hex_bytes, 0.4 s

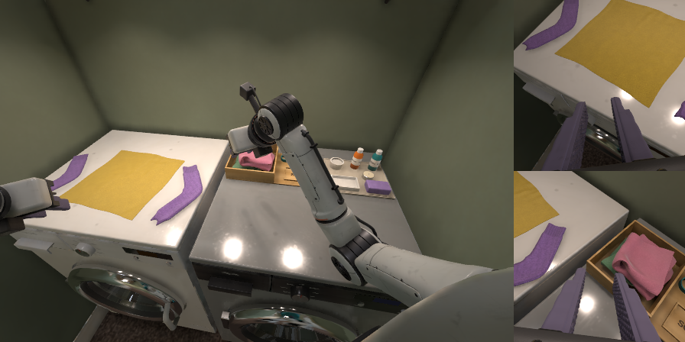R -44 345 501, -32 71 63, 89 0 46, 36. L -440 356 300, -31 74 60, 89 0 46, 32. Head -27 40. Camera 522, 0 64 77, 100 0 0

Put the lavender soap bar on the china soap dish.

6F2B526F27018008FDB778BBB7E8AC7107FF90BC0C800800
